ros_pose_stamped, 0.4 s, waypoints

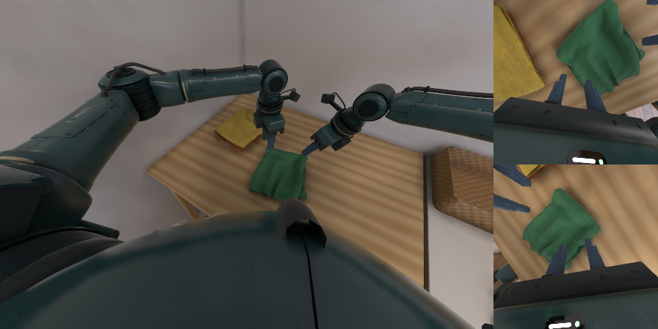R 496 -91 888, 14 34 -93, 78 -62 -11, 35. L 507 46 883, 2 -6 -100, -86 -50 1, 35. Base. Head 14 53. Camera 102 18 1276, 59 15 -79, 25 -97 0
right_pose: {position: {x: 0.4961, y: -0.0910, z: 0.8876}, orientation: {x: -0.890, y: -0.417, z: -0.138, w: 0.125}}
right_gripper: {position: 0.0353}
left_pose: {position: {x: 0.5074, y: 0.0461, z: 0.8830}, orientation: {x: 0.867, y: -0.497, z: 0.025, w: 0.022}}
left_gripper: {position: 0.0349}
base: {forward: 0.0000, left: 0.0000, turn_left: 0.000}
head: {pan: 0.248, tilt: 0.919}

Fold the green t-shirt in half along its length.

right_pose: {position: {x: 0.4414, y: -0.0878, z: 0.8774}, orientation: {x: -0.965, y: -0.220, z: -0.080, w: 0.122}}
left_pose: {position: {x: 0.4545, y: 0.0637, z: 0.8722}, orientation: {x: 0.951, y: -0.304, z: 0.012, w: 0.062}}
base: {forward: 0.0001, left: 0.0001, turn_left: 0.000}
